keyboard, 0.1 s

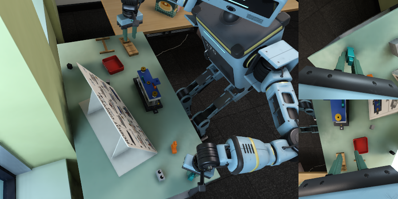R -38 651 836, 0 100 0, -84 0 -55, 37. L 256 859 245, 0 100 0, -94 0 35, 18. Base. Camera 874, 7 81 58, 100 -9 0

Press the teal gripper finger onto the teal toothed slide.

L> x9
